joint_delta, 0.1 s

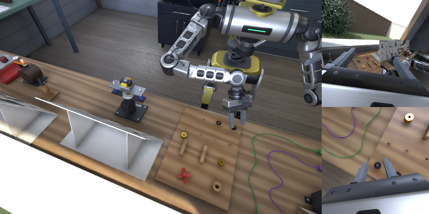R joints 64 25 -84 116 -141 77 58, 424 17 59, 46 30 -84, 54 -84 0, 44. L joints 26 26 19 138 -101 80 0, 404 177 364, 66 -75 -7, -74 -66 10, 110. Torso joints 399. Base. Camera 952 -175 716, -61 -19 -77, -30 95 0

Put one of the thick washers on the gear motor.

R492507483494485479504500
